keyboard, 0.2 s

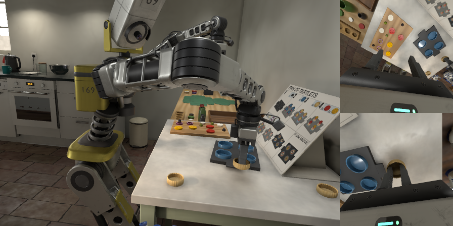R 240 302 613, 0 100 0, -27 0 -96, 20. L 211 50 1037, 0 100 0, 25 0 -97, 70. Base. Camera 362, 1 25 97, 100 -5 0

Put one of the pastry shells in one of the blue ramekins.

R> d20 w34 z2
